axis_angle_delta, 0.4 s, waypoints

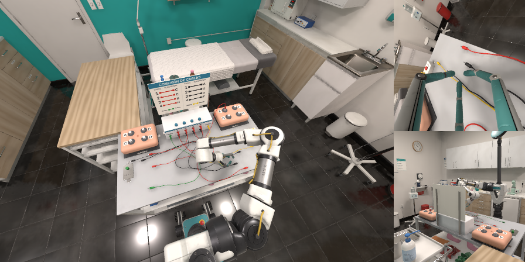R 414 -349 81, 1 -74 -67, 3 67 -74, 26, tips 0 -19 199, 17 10 199, -17 10 200. Base. Camera 146 -26 973, 53 -15 -84, -27 -96 0

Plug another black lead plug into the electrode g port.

position: -2.8 1.0 -3.5; rotation: -0.57 0.63 0.52 3.3; gripper: 2.6; thumb: 0.0 0.0 0.0; index: 0.0 0.0 0.0; middle: 0.0 0.1 0.0
base: 0.0 0.0 0.0
